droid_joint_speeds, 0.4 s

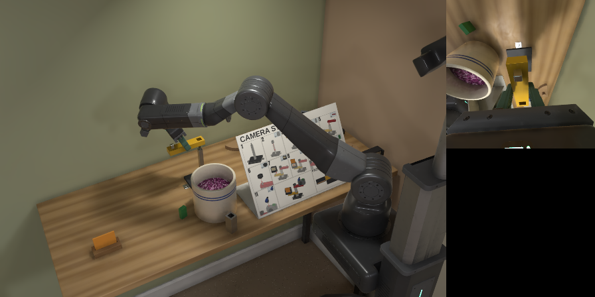R joints -52 62 37 -16 99 -42, 554 429 196, 3 -40 -91, 100 7 0, 31. Torso joints 515. Base. Camera -786 801 1191, 75 -29 -60, -39 -92 -5

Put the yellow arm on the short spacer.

[0.00, 0.05, 0.07, 0.00, -0.11, 0.03, 0.81, 0.000, 0.000, 0.000, 0.000]
